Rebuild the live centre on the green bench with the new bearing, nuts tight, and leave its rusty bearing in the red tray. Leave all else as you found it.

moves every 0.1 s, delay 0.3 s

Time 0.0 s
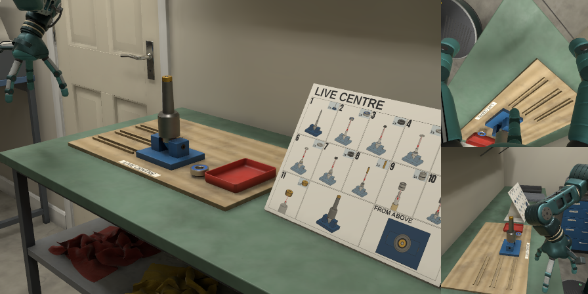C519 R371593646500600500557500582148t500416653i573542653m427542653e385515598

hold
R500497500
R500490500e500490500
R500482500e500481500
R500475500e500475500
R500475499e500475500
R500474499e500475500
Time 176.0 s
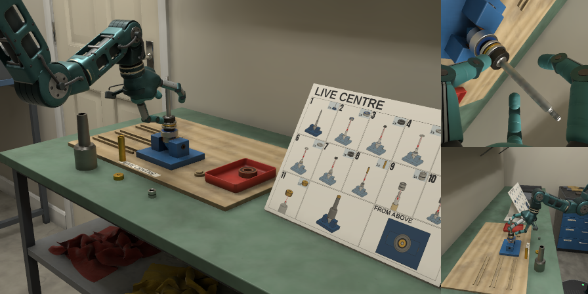C519 R463598623539564566532423555066t500459653i536521653m464521653e411564541

R510513503487449501500t500509498i489494497m511493497
R507512505487451499500t500493503i509505504m490506504
R504511506488456497500
R500508507491466496500
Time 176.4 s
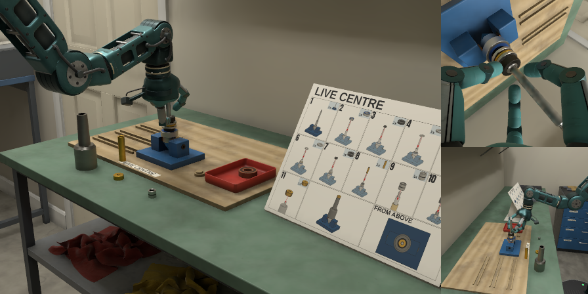C519 R465603622494575566493434575038t500470651i523513650m477513650e424555548

R498506506494476496500m497502501
R497504503497487498500
R498501501499495499500
hold
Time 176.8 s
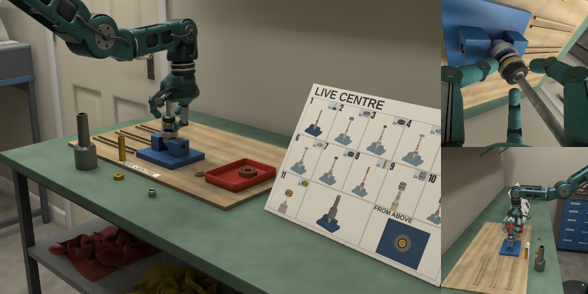C519 R465607624468583545453444568050t500466652i528516652m471517652e433540560

R500500500
hold
Rt500502500i499499500m502499500
Rt500505500i496498500m504497500
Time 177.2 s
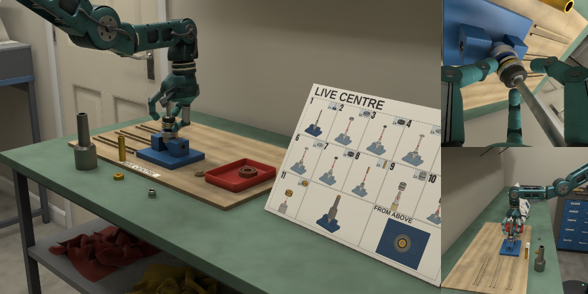C519 R465607625467584543449445567050t500466652i528516652m471517652e433539561

Rt500502500
Rt500499500i496498500m504497500
Ri496498500m504497500
Ri496498500m504497500
Ri496498500m504497500
Ri496498500m504497500
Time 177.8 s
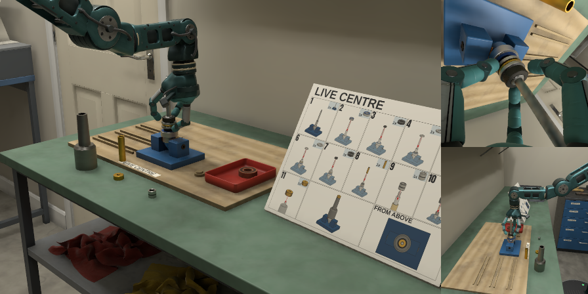C519 R465607624467584543449445567043t500467653i524514652m476514652e433539561

Ri501500500m504497500
Rt500504499i495497498m505497498
Rt500520493i477487487m523487486
Rt500535482i460477468m539477467
